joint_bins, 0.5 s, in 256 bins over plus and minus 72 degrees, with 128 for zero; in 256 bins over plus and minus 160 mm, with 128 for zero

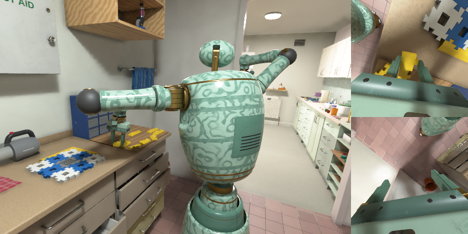R joints 36 137 -19 114 164 -99 34, 326 -467 328, 0 0 -100, 0 100 0, 110. L joints 97 88 -99 128 102 -94 29, 384 407 62, 8 8 -99, 66 74 11, 44. Torso joints 234. Base. Camera -579 627 445, 83 -50 -24, -51 -86 4

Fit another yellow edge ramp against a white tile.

127 128 128 128 128 128 128 255 133 164 118 128 123 142 72 87 129 128 128 128
